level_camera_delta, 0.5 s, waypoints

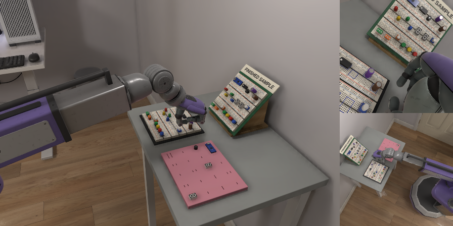R 65 525 714, 0 100 5, 94 -1 34, 5, tips 18 30 104, 18 65 105, 6 36 85, -8 31 77, -18 33 69. Camera 1379, 0 56 83, 100 1 0

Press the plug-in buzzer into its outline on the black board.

R513521427495498499501t500500500i500500500m500501502r500500500l500500501
